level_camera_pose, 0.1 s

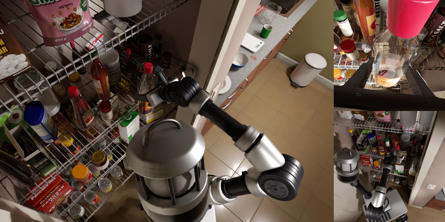R -31 715 549, -47 71 52, 74 0 67, 76. Camera 1248, 7 84 54, 100 -8 0
R492679387453571552574500567076

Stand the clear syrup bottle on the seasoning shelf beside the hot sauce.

R492679388453571553575500567071
